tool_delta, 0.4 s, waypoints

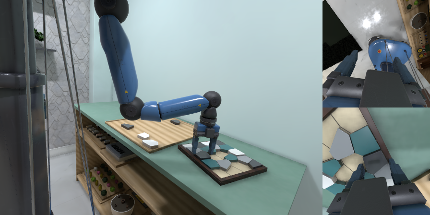R 216 325 660, 0 100 0, -99 0 -13, 66. L -645 315 846, 0 100 0, 100 0 6, 94. Base. Camera 1133, 2 23 97, 99 -11 0

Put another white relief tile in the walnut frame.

R412532494500500448516 L500500500 B500500500
